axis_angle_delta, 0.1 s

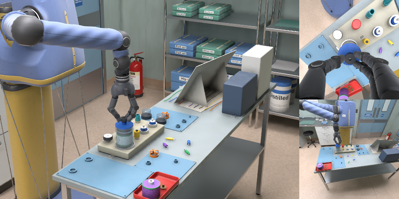R 665 -218 148, 0 0 -100, 62 79 0, 20, tips 0 -22 176, 15 21 178, -15 21 178. Base. Camera 1767 -1875 1052, -46 80 -38, 87 50 0

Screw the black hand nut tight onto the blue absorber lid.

position: 0.0 0.1 0.1; rotation: 0.00 0.00 -1.00 24.5; gripper: 0.6; thumb: 0.0 2.8 -1.3; index: 0.0 -2.3 -0.9; middle: 0.0 -2.1 -0.8
base: 0.0 0.0 0.0
